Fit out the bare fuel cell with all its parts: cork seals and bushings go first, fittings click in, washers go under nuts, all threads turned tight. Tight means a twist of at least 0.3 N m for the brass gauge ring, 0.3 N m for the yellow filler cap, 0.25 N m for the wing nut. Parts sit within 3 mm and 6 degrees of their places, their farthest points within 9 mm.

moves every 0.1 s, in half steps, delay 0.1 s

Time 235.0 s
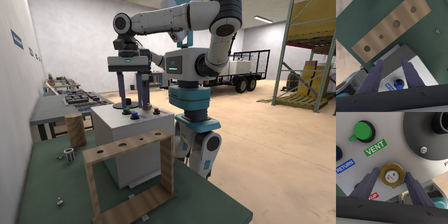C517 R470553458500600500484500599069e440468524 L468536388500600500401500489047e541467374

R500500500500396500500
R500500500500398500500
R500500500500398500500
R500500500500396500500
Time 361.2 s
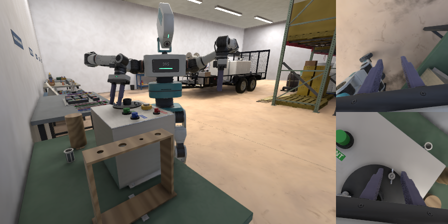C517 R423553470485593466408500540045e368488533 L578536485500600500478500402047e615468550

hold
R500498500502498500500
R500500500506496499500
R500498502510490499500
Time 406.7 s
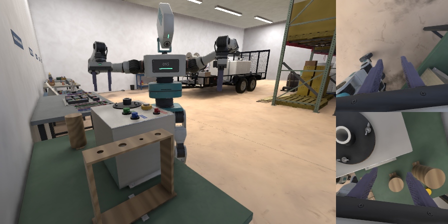C517 R391538498501599485402497479074e357503567 L578536485500600500478500402047e615468550

R396526524519472508500
R396530522519472506500
R398534521519472504500
R399534517515474504500
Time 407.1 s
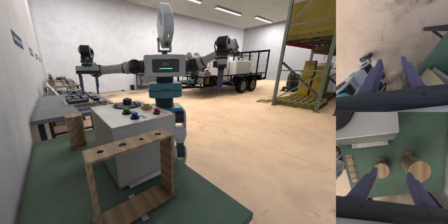C517 R369544503500600499409499458074e357507572 L578536485500600500478500402047e615468550

R399536515512474503500
R399540513510474501500
R401544511506476501500
R402548509504476502500
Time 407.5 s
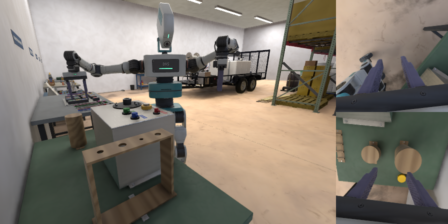C517 R347553506500600506418503442074e357507574 L578536485500600500478500402047e615468550

R404550507502476500500
R404552505500476498500
R406554504500476498500
R412562508498476498500
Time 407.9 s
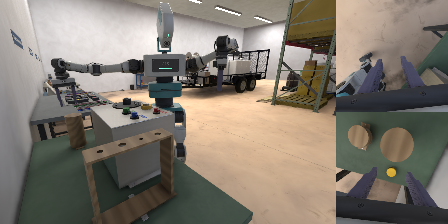C517 R327564508502600508430507429074e357505571 L578536485500600500478500402047e615468550

R421570511496474498500
R434578519496470500500
R448586524496468500500
R465594530496468500500e502510500
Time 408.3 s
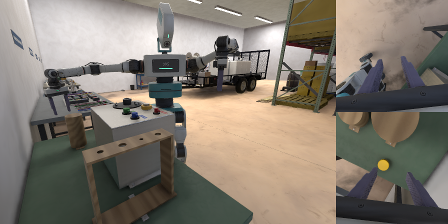C517 R312581513503600506447507415074e357503567 L578536485500600500478500402047e615468550

R482598534494468503500
R500598538494468503500
R511594541494468501500e498494516
R515590541494472501500e496488504
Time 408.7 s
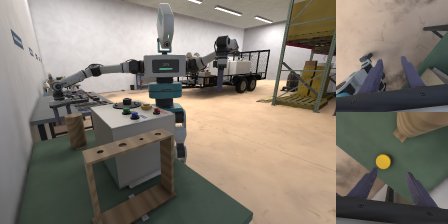C517 R311602521501600503469503405074e357505571 L578536485500600500478500402047e615468550

R514584537494474501500e500488496
R511564527496480500500e498494486
R506542519498488502500
R503520508
